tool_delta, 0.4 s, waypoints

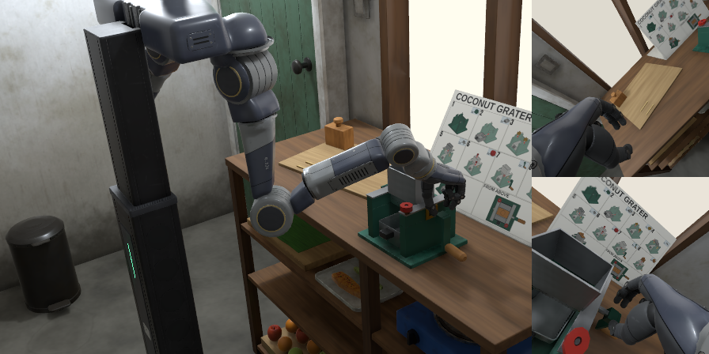R 324 731 1344, 7 100 7, 87 -10 48, 29, tips 15 24 124, 24 68 125, 6 68 125, -10 40 66, -22 39 60. L -147 563 1892, 0 100 0, -96 0 -29, 33, tips 15 -23 124, 23 -71 126, 7 -71 126, -10 -41 66, -21 -39 60. Base. Camera 870, -4 42 91, 99 10 0

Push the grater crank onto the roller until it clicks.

R473501485500550518488t500506500i500492500m500492500r500500500l500500500 L501500500500500500499t500500500m500501500r500500499l500500500 B500500500
